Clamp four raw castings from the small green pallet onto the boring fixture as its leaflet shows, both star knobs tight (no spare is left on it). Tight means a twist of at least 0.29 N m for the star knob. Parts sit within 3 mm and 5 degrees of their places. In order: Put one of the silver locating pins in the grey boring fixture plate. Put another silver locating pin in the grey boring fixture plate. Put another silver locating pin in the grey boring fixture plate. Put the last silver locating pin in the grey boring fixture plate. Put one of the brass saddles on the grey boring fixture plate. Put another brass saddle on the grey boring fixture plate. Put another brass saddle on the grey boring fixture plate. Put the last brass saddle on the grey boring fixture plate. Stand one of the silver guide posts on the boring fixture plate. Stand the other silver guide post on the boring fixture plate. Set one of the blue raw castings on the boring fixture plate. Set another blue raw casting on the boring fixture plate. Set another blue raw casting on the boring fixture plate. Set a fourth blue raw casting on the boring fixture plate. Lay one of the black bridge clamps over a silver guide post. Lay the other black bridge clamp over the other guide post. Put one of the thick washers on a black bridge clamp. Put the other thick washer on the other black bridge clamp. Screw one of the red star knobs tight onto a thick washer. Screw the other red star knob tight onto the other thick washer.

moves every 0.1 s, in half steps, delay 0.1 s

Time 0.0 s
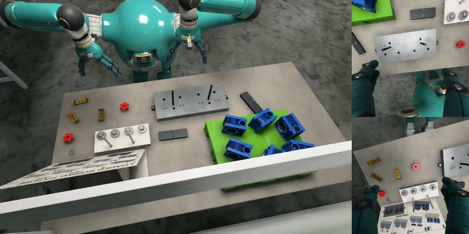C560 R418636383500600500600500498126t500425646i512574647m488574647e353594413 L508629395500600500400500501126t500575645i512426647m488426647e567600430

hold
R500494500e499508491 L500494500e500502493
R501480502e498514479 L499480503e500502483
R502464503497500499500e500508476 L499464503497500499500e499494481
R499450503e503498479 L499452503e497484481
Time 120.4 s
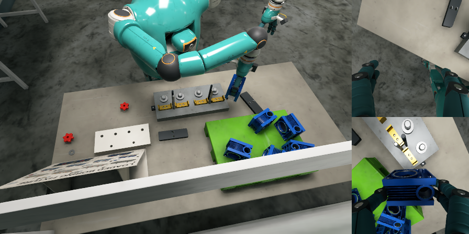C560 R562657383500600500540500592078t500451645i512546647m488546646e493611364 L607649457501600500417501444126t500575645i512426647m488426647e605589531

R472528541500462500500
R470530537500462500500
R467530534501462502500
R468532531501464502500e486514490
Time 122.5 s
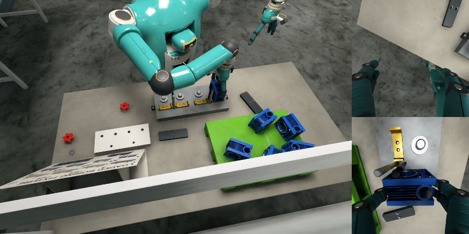C560 R548679396500600500483500598078t500451645i512546647m488546646e485625359 L607649457501600500417501444126t500575645i512426647m488426647e605589531

hold
R500502500500500500500t500530496i500476498m500476497
R500500500t500510500i500492500m500492500
Rt500499500i500501500m500501500
R500500500t500498500i500502500m500502500
Rt500497500i500503500m500503500
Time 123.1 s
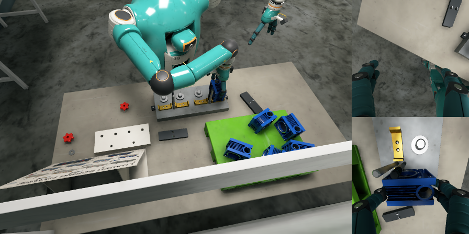C560 R548679396500600499483501598082t500449645i512548647m488548647e485625359 L607649457501600500417501444126t500575645i512426647m488426647e605589531

Rt500497500i500503500m500503500
Rt500494500i500507500m500507500
hold
Rt500497500i500504500m500504500
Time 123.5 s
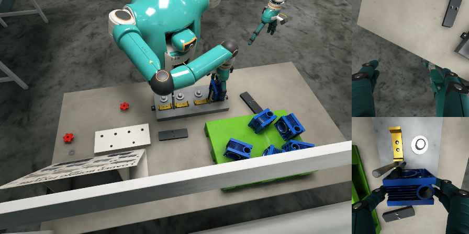C560 R548679396500600499483501598092t500444645i512554647m488554647e485625359 L607649457501600500417501444126t500575645i512426647m488426647e605589531

hold
R500496500 L502498499t500496500i500504500m500504500
R500478500 L513490487500502500500t500488500i500512500m500512500
R500454500 L526484470500504500500t500488500i500512500m500512500
R492428496500502500500 L545486448500506500500t500493501i500501500m500501500
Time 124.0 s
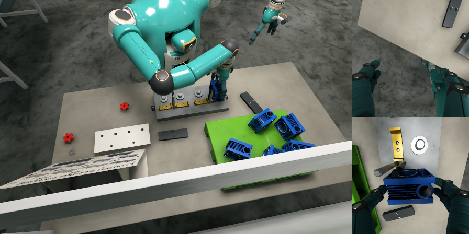C560 R548677396500600499483501598096t500442645i512556647m488556647e485624359 L608648456501600500417501444121t500570646i512431647m488431647e606589530

R482414491500504500500 L561494433500506500500t500487502i500509502m500509502
R458418480500506500500e467448479 L568500423500506500500t500501500i500503500m500503500
R434430470500508500500e440436468 L572504420500508500500t500502498i500503499m500503499
R417446462501508502500e420444464 L572506420499508498500t500501499i500500499m500500499
